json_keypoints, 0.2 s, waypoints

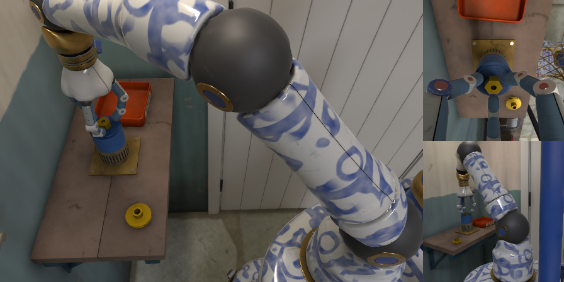R 416 -390 126, -1 1 -100, -67 74 1, 35, tips 0 -26 147, 22 13 147, -22 13 146. Base. Camera 363 114 632, -21 -59 -78, -94 33 1
{"arm": {"points": [417.0, -391.3, 246.0, 434.9, -410.3, 125.7, 397.8, -369.7, 126.3], "thumb": [0.0, -25.5, 146.7], "index": [22.3, 12.8, 146.5], "middle": [-21.9, 12.9, 146.1]}, "base": [0.0, 0.0, 0.000]}

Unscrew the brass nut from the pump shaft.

{"arm": {"points": [417.7, -390.8, 245.9, 433.4, -407.2, 125.6, 400.6, -371.7, 126.2], "thumb": [0.0, -19.5, 146.7], "index": [17.8, 10.3, 146.5], "middle": [-18.4, 10.4, 147.1]}, "base": [-0.1, 0.1, 0.000]}
